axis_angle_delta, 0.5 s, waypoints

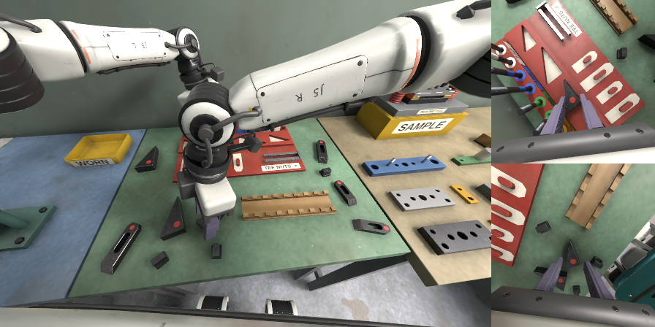R 295 102 34, -10 18 -98, -87 -49 0, 53. L 580 123 44, -7 -20 -98, -94 35 0, 35. Base. Head 3 48. Camera 149 4 394, 67 3 -74, 5 -100 0

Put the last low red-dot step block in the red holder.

right position: 0.0 0.0 -0.8; rotation: -0.25 -0.96 -0.13 0.1; gripper: 1.3
left position: 0.0 0.1 -0.6; rotation: -0.85 -0.44 0.29 0.1; gripper: 2.5
base: 0.0 0.0 0.0
head: -0.1 0.0
